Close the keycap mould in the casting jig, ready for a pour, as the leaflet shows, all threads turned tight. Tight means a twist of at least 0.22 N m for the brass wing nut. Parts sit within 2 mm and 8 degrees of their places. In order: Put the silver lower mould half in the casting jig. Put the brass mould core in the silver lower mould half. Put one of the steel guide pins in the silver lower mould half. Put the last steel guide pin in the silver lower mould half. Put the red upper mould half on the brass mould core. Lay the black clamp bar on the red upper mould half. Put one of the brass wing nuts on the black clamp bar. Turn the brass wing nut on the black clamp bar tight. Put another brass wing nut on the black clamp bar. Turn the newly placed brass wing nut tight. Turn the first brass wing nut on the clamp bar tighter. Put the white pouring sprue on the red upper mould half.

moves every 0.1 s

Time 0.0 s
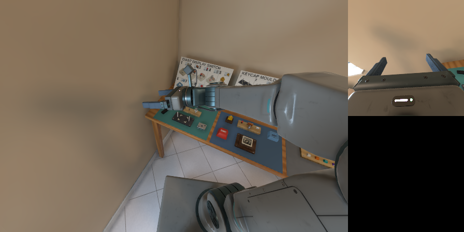C549 R480582340409529528537529588110e545519249

hold
B505500500
B518500500
B532500500
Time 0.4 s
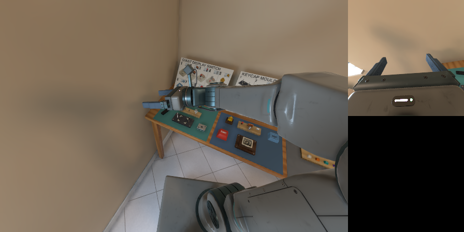C549 R480581340409529529537528589110e545519248

B539500500
B534500500
B519500500
hold
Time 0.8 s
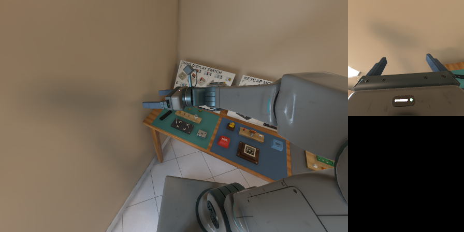C550 R480582340409529528537529588110e545519248

hold
hold
hold
hold
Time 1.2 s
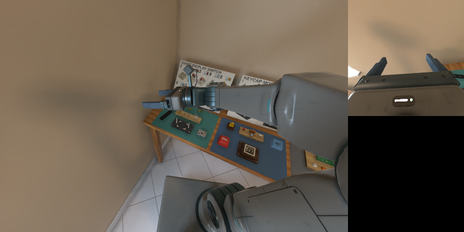C549 R480582340409529528537529588110e545519249

hold
hold
hold
R500501500
R500506500e500506500
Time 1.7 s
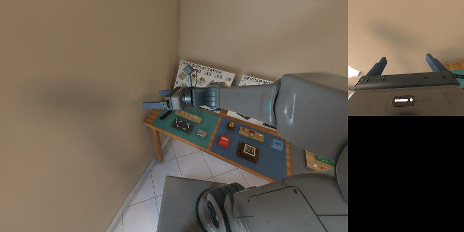C549 R480582340409529528537529588110e545519249

R500514500e500515500
R500522500e500522500
R500527500e499523502
R500528500e499523504
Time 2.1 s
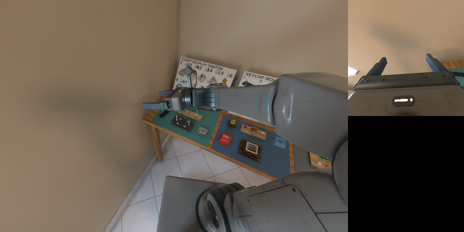C549 R480583340409529528537529588110e545518250

R500525500e500522502
R500522500e500522500
R501521500e500522499
R500522500e500522499
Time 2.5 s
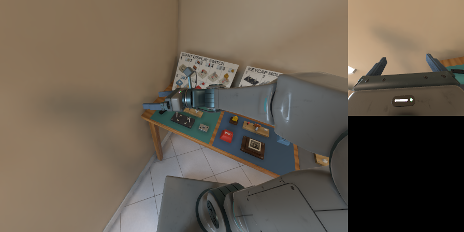C549 R480583340409529528537529588110e545518250

R500522500e500522499
R500522499e500522499
R500518500e501522497
R500511500e501519496
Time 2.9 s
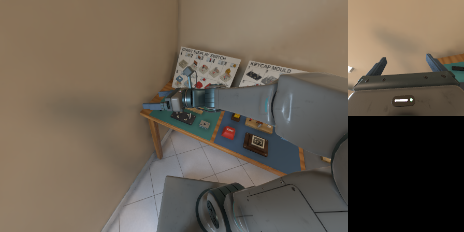C549 R480583340409529528537529588110e545518250

hold
hold
hold
hold
hold
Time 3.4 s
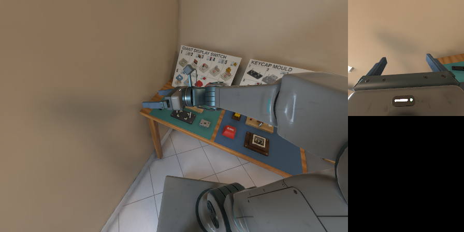C549 R480581340409529528537529588110e545519249

R505505507500503498500
R510511516500508496500
R518519527500513493500
R524525534499518490500
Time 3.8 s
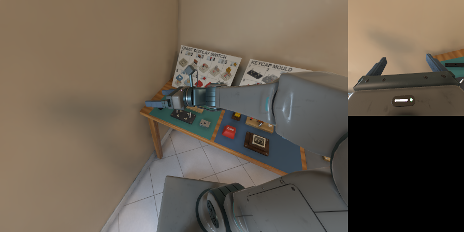C549 R484585346413534537546527585110e545519250

R530529537498521488500
R532530535497523487500
R535532532495524487500
R537533530494524487500
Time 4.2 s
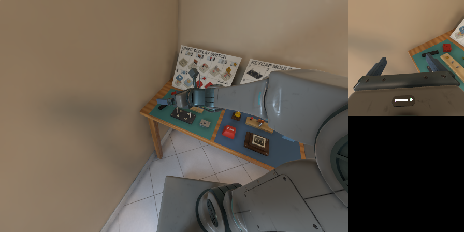C549 R497597360435549558573520565110e543519254

R539534526493525487500
R540535522492526487500
R542536515490527488500
R544536511489527489500
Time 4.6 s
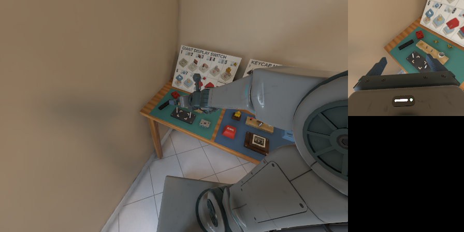C549 R513611369468565569594511533110e542519260

R544535505488527490500
R542533500488525491500
R534527496490521494500
R525519496493515496500
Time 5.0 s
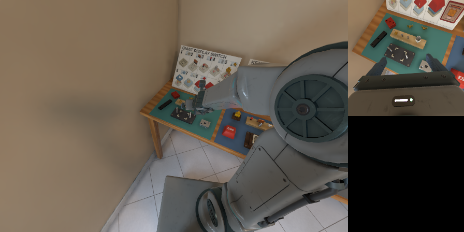C549 R529624369499577563600502499110e540519268

R514511497496509498500
R507505498498504499500
hold
hold
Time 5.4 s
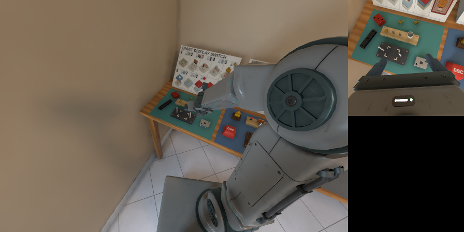C549 R533627368506580560600500490110e540520271

hold
R503504499500503500464
R508508498500506500500
R514515495501510499500
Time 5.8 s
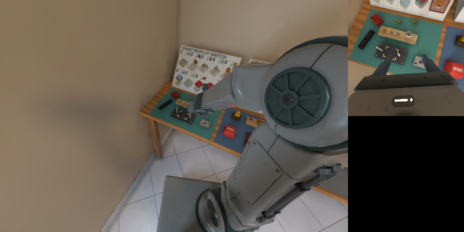C549 R535629368508580560599500486074e540520272

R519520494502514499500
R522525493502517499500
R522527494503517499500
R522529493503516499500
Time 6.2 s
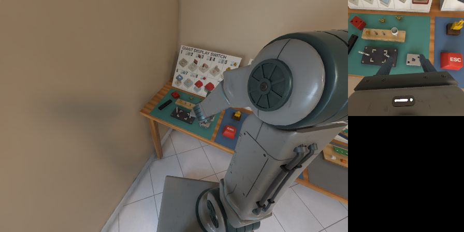C549 R543638366522577559594499466074e538521280

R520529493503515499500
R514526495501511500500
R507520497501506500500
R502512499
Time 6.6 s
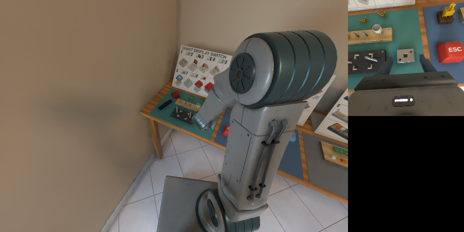C549 R549648364531576558588500453074e537525291

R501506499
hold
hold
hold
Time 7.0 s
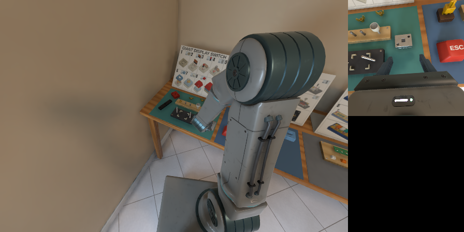C549 R549650364531575558588500452074e536526293

hold
hold
R504501509
R508503519
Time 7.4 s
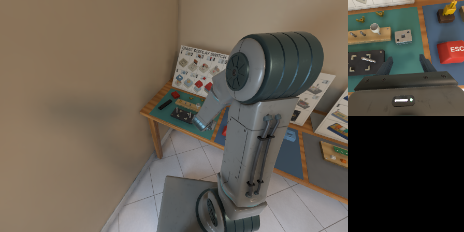C549 R550650366531575558588500452074e537526294

R513506530500499499500
R516508535
R514509531
R510509522
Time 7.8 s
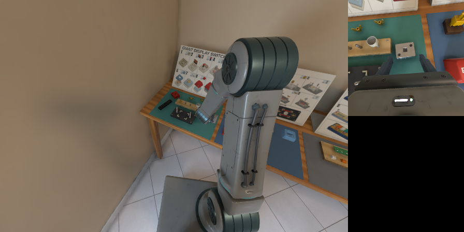C549 R555653378531575558588499453074e538531303

R505506511501499500500
R501504503
hold
hold
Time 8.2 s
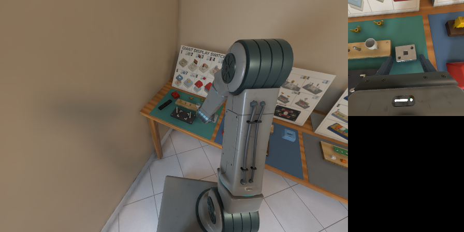C549 R556655380531575559589500454074e540532306

hold
R501500500500500500460
R500500500500500500460
R500500500500500500460
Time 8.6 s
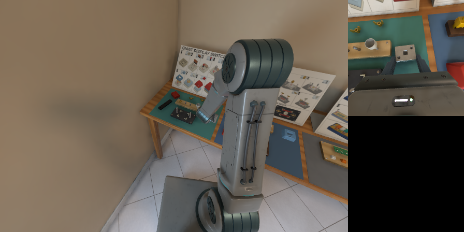C549 R556655380531575559589500454055e540532306

R500500500500500500490
R500500500500500500490
R500500500500500500490
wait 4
R497490501
R492480501
R479469503
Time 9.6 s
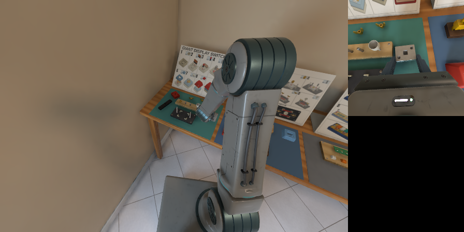C549 R555651380531575559589500454055e538530303

R466466504
R454469506500501500500
R448475505
R445483506
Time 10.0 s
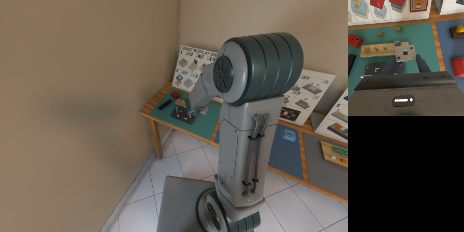C549 R538639382532575558588500453055e531527294

R447489506
R456498504
R468507503
R483519502
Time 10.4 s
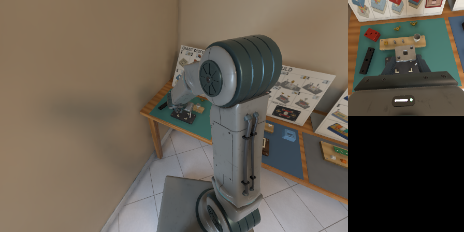C549 R520638384532575558588499453055e525528295

R494529501
R500531499
R500526499
R500516500
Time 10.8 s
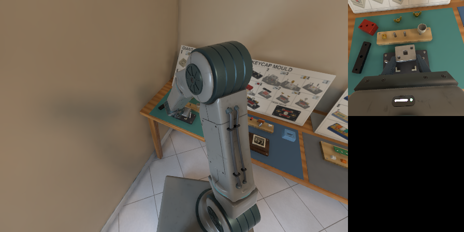C549 R519649384532575558588500453055e520533303

R500509500
hold
hold
hold
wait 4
